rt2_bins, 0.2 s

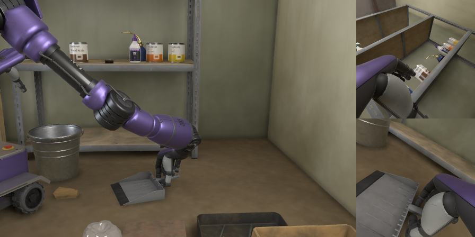R 748 -633 25, -16 15 -98, 67 74 0, 13, tips 30 54 195, 30 111 198, 11 76 128, -17 70 115, -37 68 104. L 635 93 561, 86 13 -50, -51 27 -82, 168, tips 26 19 216, 37 -182 218, 7 -183 219, -22 -184 213, -49 -181 180. Camera -683 -1417 774, 87 42 -24, 44 -90 1

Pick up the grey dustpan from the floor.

0 128 128 122 128 128 128 242 128 127 128 128 128 127 128 128 128 128 128 128 128 128 128 128 128 128 128 128 128 0 128 128 128 128 128 128 128 128 128 128 128 128 128 128 128
